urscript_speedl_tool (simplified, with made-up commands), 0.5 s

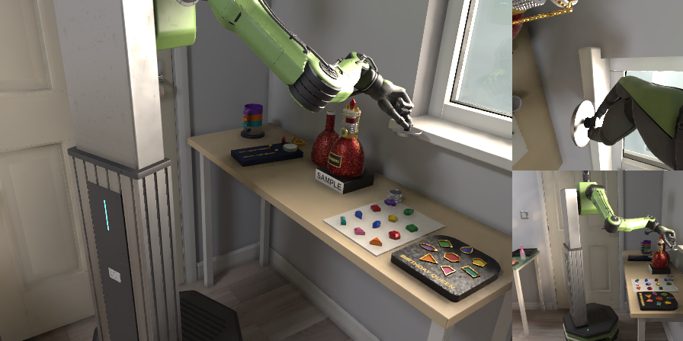R 429 367 1174, 55 67 -50, 65 4 76, 7, tips 15 31 125, 15 62 125, 7 45 63, -11 43 56. Base. Camera 1378, 1 41 91, 100 -2 0

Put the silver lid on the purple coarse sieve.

speedl(in_tool([-0.029, 0.019, -0.083, 0.05, -0.01, 0.04]), a=5)
rq_move(255)
set_thumb([0.000, 0.000, 0.000])
set_index([0.000, 0.000, 0.000])
set_middle([0.000, 0.000, 0.000])
set_ring([0.000, 0.000, 0.000])
set_base([0.000, 0.000, 0.000])
